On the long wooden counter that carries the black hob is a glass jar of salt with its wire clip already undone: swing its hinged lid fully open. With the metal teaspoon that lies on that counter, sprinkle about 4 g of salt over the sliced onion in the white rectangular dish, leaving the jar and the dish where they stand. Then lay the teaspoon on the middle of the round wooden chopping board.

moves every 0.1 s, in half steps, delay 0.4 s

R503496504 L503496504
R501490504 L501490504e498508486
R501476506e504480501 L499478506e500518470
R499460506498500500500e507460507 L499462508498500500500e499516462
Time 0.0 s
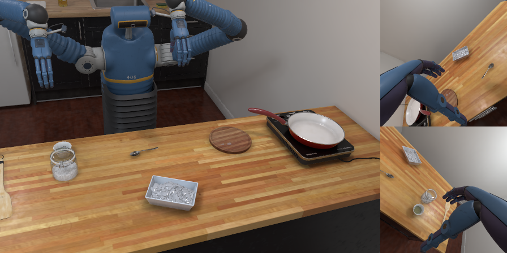C534 R376666563500600500532500405116t515473639i523611642m506611642r489611637e282636671 L501649596500600500468500595116t515527639i523389642m506389642r490388637e577647696

R501448508e507448507 L501450508e495506464
R501442508e509444505 L501444508e489496465
R501446504e510444503 L501448504e488492469
R502456502500500500500e508448501 L502456502e489488475
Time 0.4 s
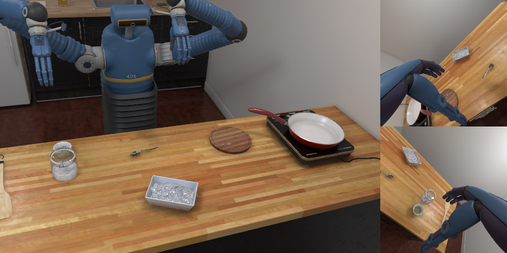C534 R376661563500600500532500405116t515473639i523611642m506611642r489611637e283632672 L500644597500600500468500595116t515527639i523389642m506389642r490388637e577649692

R502460502e506452499 L502460500e491484481
R502456502e508450499 L502456502e490482483
R502454502e508452499 L503456504e490482483
R502458502e506454497 L503462504e492484485
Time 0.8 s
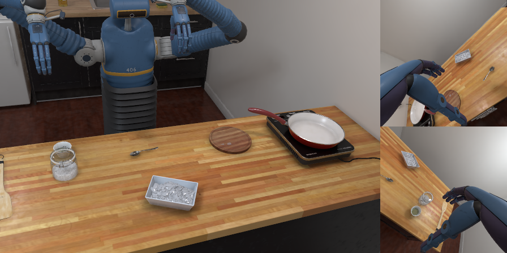C534 R376650564500600500532500405116t515473639i523611642m506611642r489611637e284620674 L500633598500600499468501595116t515527639i523389642m506389642r490388637e575646687

R502460502e506454497 L502462502e490484483
R502460502e508454497 L502460500e487484481
R502460502e507456495 L502460500e487488479
R502460502e507456495 L502462500e487492478
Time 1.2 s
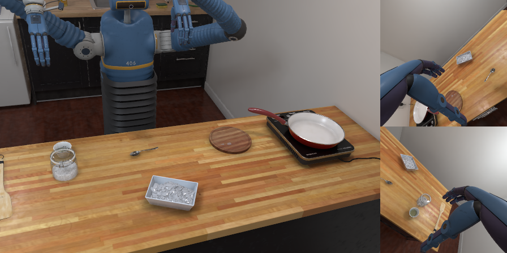C534 R376641564500600500532500405116t515473639i523611642m506611642r489611637e285610675 L501625598500600499468501595116t515527639i523389642m506389642r490388637e573642684

R504464501500500500500e507456495 L502468502e487496476
R504478501e505462491 L502480502e489506475
R502492502 L504494499502500500500e489516475
Le492514485
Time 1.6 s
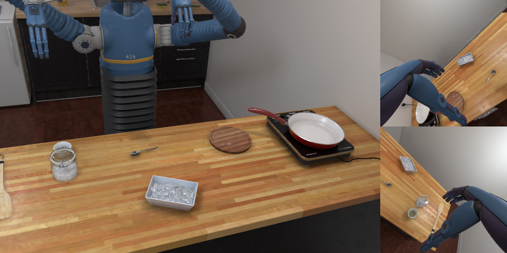C534 R376633563500600500532500405116t515473639i523611642m506611642r489611637e286600676 L501616597500600499468501595116t515527639i523389642m506389642r490388637e571638681

R500500502
R502492502500500500500
hold
L501494508
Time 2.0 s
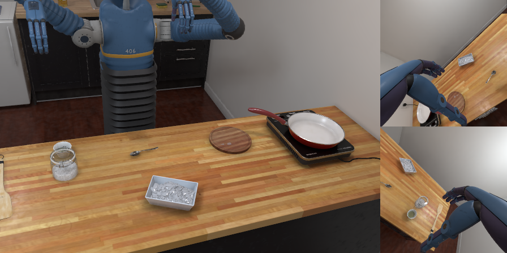C534 R376632563500600500532500405116t515473639i523611642m506611642r489611637e285595676 L501615596500600500468500595116t515527639i523389642m506389642r490388637e570640677

Lr500503500
Lr499524498
Lr500565479
Li501500500r501570449
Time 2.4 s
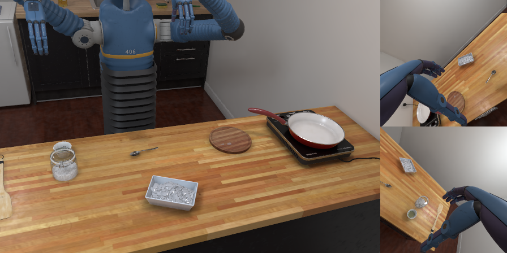C534 R376631563500600500532500405116t515473639i523611642m506611642r489612637e286595676 L501615596500600500468500595116t515527639i523389642m506389642r490388637e569640677

Lr502545443
Lr502513465
Lr501502488
Lr500500493
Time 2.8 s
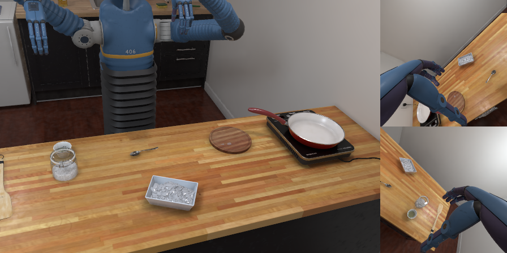C534 R376632563500600500532500405116t515473639i523611642m506611642r489612637e286595676 L501615596500600500468500595116t515527639i523389642m506389642r489443624e569640677

Lr500499494
L499500496498500500500
L491512479494498499500
L482528454490494499500
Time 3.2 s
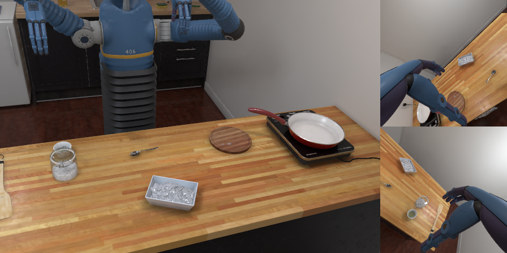C534 R376631563500600500532500405116t515473639i523611642m506611642r489612637e286595676 L501615596500600500468500595116t515527639i524389642m506389642r491469574e569640677

L471544431486492498500
L462560412479490497500
L452574397473490495500
L441586387469492494500
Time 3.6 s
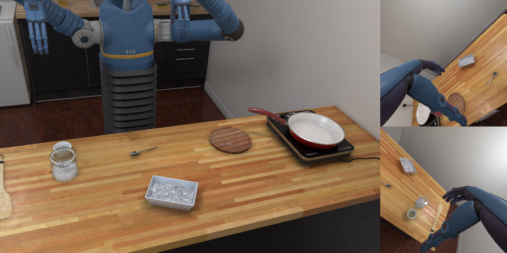C534 R376631563500600500532500405116t515473639i523611642m506611642r489612637e286595676 L499618591501600497466503594116t515527639i524389642m506389642r491468570e568641675

L428596382465496493500e458558453
L416604384461502493500e453564452
L401610392457508492500e451572452
L386612402457514492500e443572453
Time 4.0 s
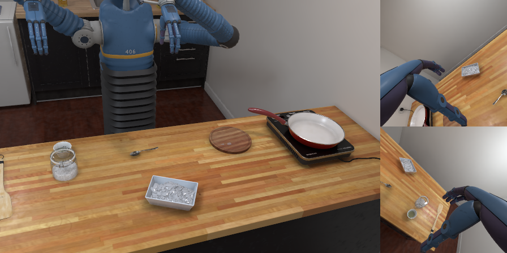C534 R376632563500600500532500405116t515473639i523611642m506611642r489612637e286595676 L490631571504598482461518590116t515527639i524389642m506389642r491468570e563647669

L372618418459520491500e442582455
L360614436459526491500e436578458
L351616457460532491500e441582465
R503490506 L346606480465536493500e442574471
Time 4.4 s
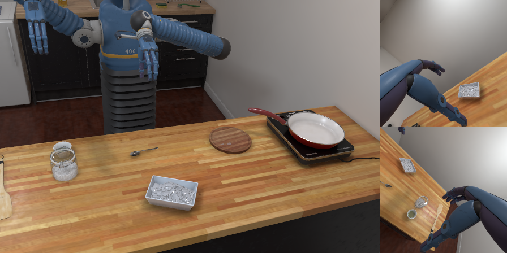C534 R376632563500600500532500405116t515473639i523611642m506611642r489611637e286595676 L468657542509588453467547581116t515527639i524389642m506389642r491468570e550663656

L349612502471538492500e444580475
L355598515475538493500e445568479
L368590525479536495500e450562484
L387576531485534496500e456552488
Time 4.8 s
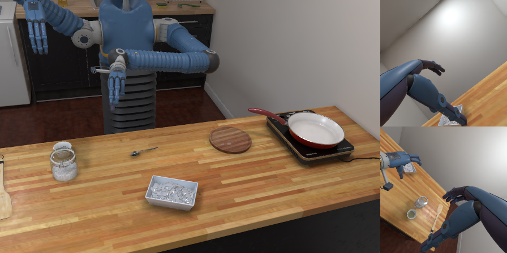C534 R376632563500600500532500405116t515473639i523611642m506611642r489612637e286595676 L436681530501571430487570571116t515527639i524389642m506389642r491468570e538679649

L409562532489528495500e462542491
L435546529492520497500e471534494
L458526522496514499500e481520496
L483508510
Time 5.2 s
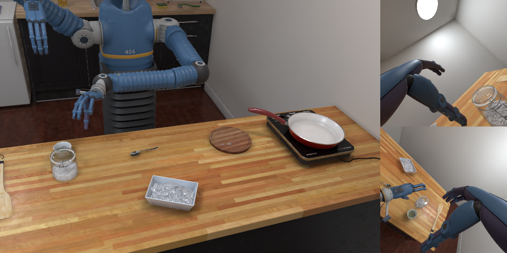C534 R376631563500600500532500405116t515473639i523611642m506611642r489612637e286595676 L407700534485560422508580560116t515527639i524389642m506389642r491468570e528690645

hold
hold
hold
hold
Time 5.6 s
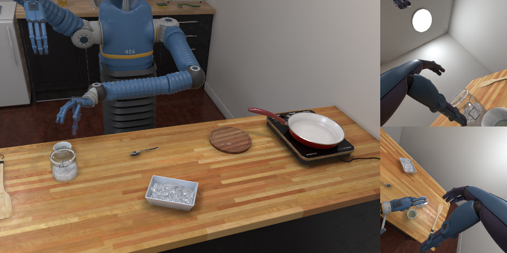C534 R376631563500600500532500405116t515473639i523611642m506611642r489612637e286595676 L396708538478558421516582556116t515527639i524389642m506389642r491468570e525695645

R501496504 L503494504
L503492506
L503492506
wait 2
L499496496498500500500
L498498486
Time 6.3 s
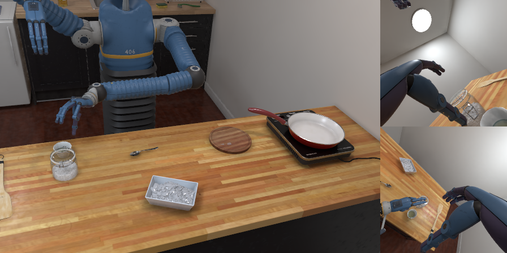C534 R376631563500600500532500405116t515473639i523611642m506611642r489612637e286595676 L396707538478558421516582556116t515527639i524389642m506389642r491468570e525694645

L492500471
L488502455e460502489
L483504446e452502488
L484502444498500500500e452506490
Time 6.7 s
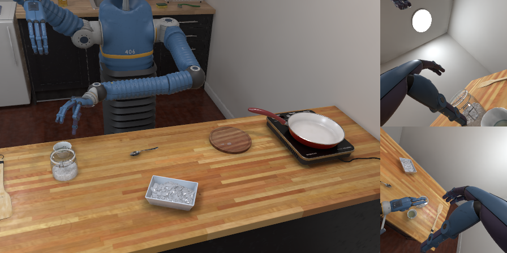C534 R376631563500600500532500405116t515473639i523611642m506611642r489612637e286595676 L396707537478557421516582555116t515527639i524389642m506389642r491468570e525695645

L490502453e457508492
L497500464e467506494
L501494476
L504488483
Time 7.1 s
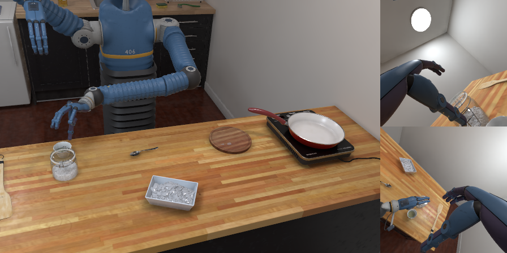C534 R376631563500600500532500405116t515473639i523611642m506611642r489612637e286595676 L394708528478557421516582555116t515527639i524389642m506389642r491468570e518695643

L505478489
L501470496
L503462496e492478497
L503456494500500500500t499497501e487472496
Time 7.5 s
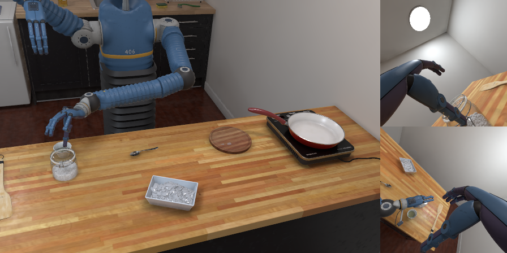C534 R376631563500600500532500405116t515473639i523611642m506611642r489612637e286595676 L392709519478557421516582555116t515527639i524389642m506389642r491468570e512695642

L503454490e485472496
L504454485500500500500t499496502e481472494
L505460479502502500500
L507460473502502500500t499496502
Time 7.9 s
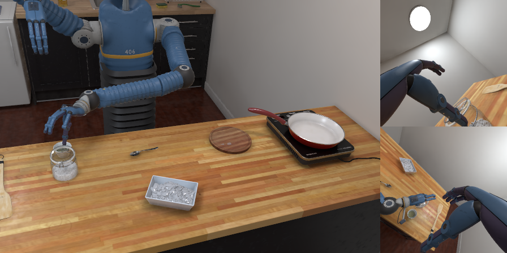C534 R376631563500600500532500405116t515473639i523611642m506611642r489612637e286595676 L392703517478557421516582555116t516529638i524389642m506389642r491468570e512690641

L507462465502500500500
L507464459
L508468457502500500500e459474493
L510472454502500498500t500501500
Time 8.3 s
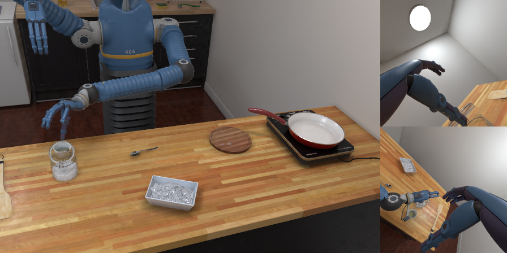C534 R376631563500600500532500405116t515473639i523611642m506611642r489612637e286595676 L393696514478558422516581556116t515527639i524389642m506389642r491468570e510685640

L512474450502500498500t500502499
L508474451
L510480454
L509486459e441498496
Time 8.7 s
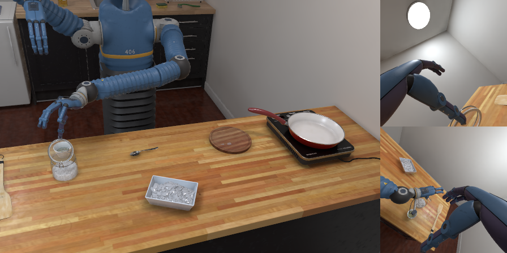C534 R376631563500600500532500405116t515473639i523611642m506611642r489612637e286595676 L394689503478560423516580558116t515525640i524389642m506389642r491468570e503677639

L508490469e449496499
L504490483
R503496504
L502496502
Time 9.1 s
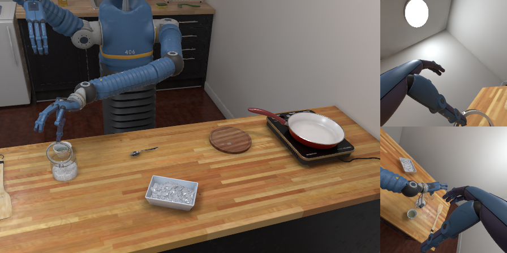C534 R376631563500600500532500405116t515473639i523611642m506611642r489612637e286595676 L396685493478561424517579559116t515527639i524389642m506389642r491468570e496675638

hold
hold
hold
hold
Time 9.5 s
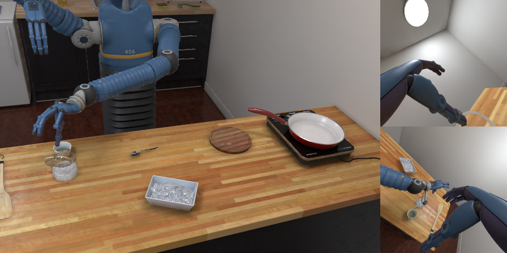C534 R376631563500600500532500405116t515473639i523611642m506611642r489612637e286595676 L397685488478561424517579559116t515527639i524389642m506389642r491468570e491674638

L501496506
hold
hold
hold
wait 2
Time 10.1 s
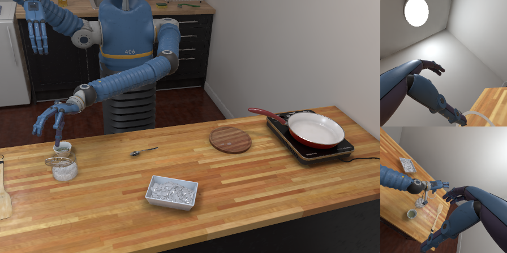C534 R376631563500600500532500405116t515473639i523611642m506611642r489612637e286595676 L397685488478561424517579558116t515527639i524389642m506389642r491468570e491674638

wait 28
Lt500498501
L500492512t500489503i500504500m500504500
L501486522502498502500t500486502i500507500m500507500
L515480540506494503500t500489504i500510500m500510500
L536478560512490502500t500489500i500510500m500510500
L566492572523482505500t500488500i500510500m500510500e574460510
L587510575533476508500t500487499i500510500m500510500e579458516
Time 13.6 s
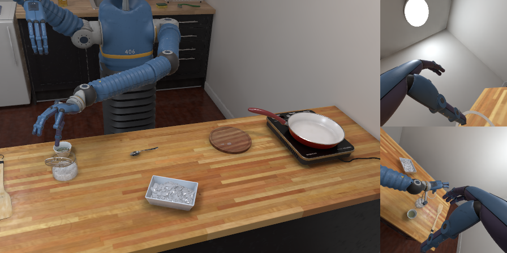C534 R376631563500600500532500405116t515473639i523611642m506611642r489612637e286595676 L396685489478561424517579558116t515523640i524390642m506390642r491468570e492674638

L597522576537474507500t500493498i500510500m500510500e577468518
L597528576537474507500t500500498i500510500m500511500e573482519
L597532574537472507500i500510500m500511500e567490519
L596538572537472507500t501498497i500510500m500510500e561494518
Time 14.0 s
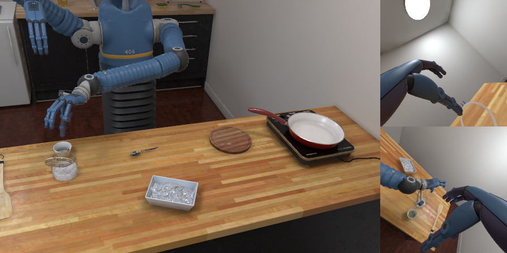C534 R376631563500600500532500405116t515473639i523611642m506611642r489612637e286594676 L404682500482567428510574567088t515506645i524404642m506403642r491468570e506668640

L594538570537474507500t501495499i500511500m500510500e559500520
L596542570537474507500t500495501i500511500m500510500e557506521
L596546570535474507500t500493501i500511500m500511500e553512519
Re499498494 L594550568535474505500t500491501i500505500m500505500e551514521
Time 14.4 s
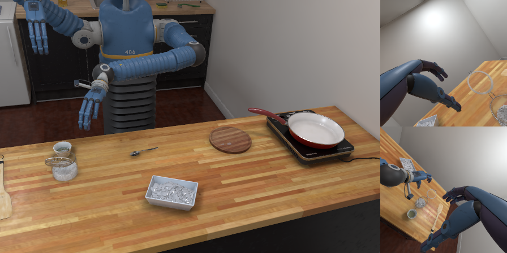C534 R376632563500600500532500405116t515473639i523611642m506611642r489612637e286596676 L427691518491585448488551585068t514502643i524419642m506420642r491468570e528663646

L592554567535474505500t500489501i500505500m500505500e549518522
L592562567535474507500t500489501e549524522
L591562563533476508500t500497500m500502499e550526524
L585568559531478506500t500484501i499509497m500509497r500500498
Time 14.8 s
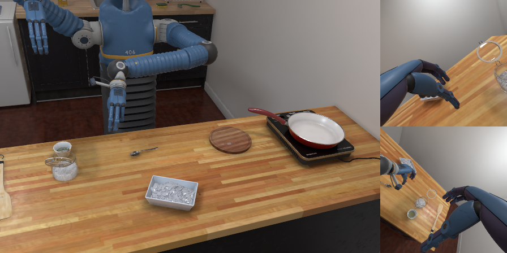C534 R376631563500600500532500405116t515473639i523611642m506611642r489612637e286594676 L447701534494595469469528591046t515495644i524433642m506433642r491468570e542664652

L562570544523484503500t500499500i500501500m500501500r500501500
L536568528514490502500t500499499r500500501
L516550512t500503499i500496501r500500501
L504528503
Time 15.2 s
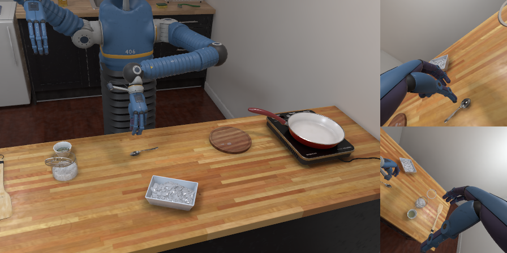C534 R376631563500600500532500405116t515473639i523611642m506611642r489612637e286595676 L466715549492599491452504588032t515484645i524437642m506437641r491468570e555669658

R501496504 L500510502i500499500
Le493500495
hold
hold
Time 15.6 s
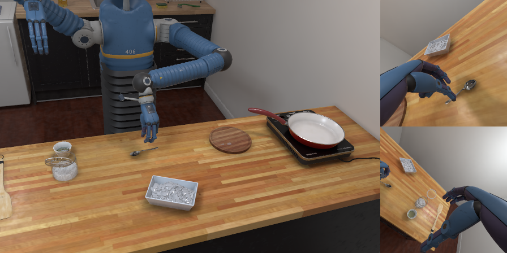C534 R376631563500600500532500405116t515473639i523611642m506611642r489612637e286595676 L473728554491600499447496584027t515480644i524438642m506438642r491469571e557676659

hold
hold
hold
hold
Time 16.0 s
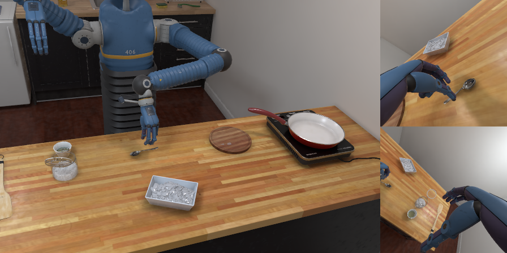C534 R376631563500600500532500405116t515473639i523611642m506611642r489612637e286595676 L473729554491600499447496584028t515480644i524437642m506438642r491469571e557675659

hold
L500502500
L500508500
L498518498
L498528498
L498534498
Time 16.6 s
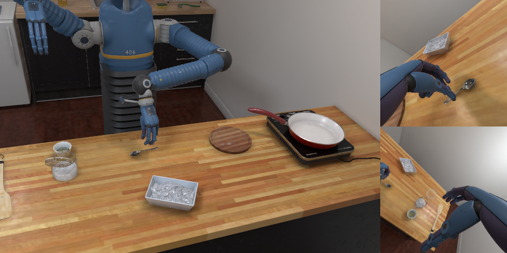C534 R376631563500600500532500405116t515473639i523611642m506611642r489612637e286595676 L473729554491600499447496584028t515480644i524437642m506438642r491469571e557675659

L500534498
L500528500e491514495
L500522502
L501512504500500500500
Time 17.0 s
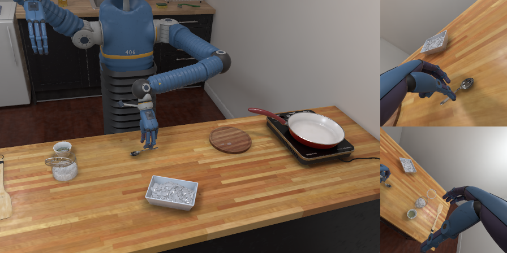C534 R376631563500600500532500405116t515473639i523611642m506611642r489612637e286595676 L472735553491600499447496584028t515480644i524437642m506438642r491469571e556679658

L501510504
hold
hold
hold
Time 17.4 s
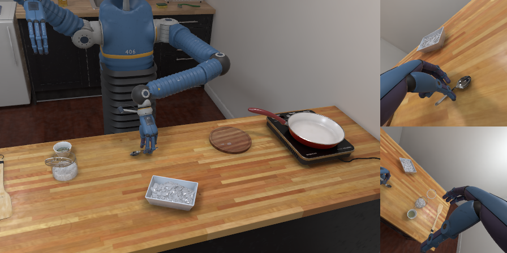C534 R376631563500600500532500405116t515473639i523611642m506611642r489612637e286595676 L472741552491600499447496585028t515480644i524437642m506438642r491469571e556681658

hold
L502498502
L502500502
L502502502
L503502504
L501502504
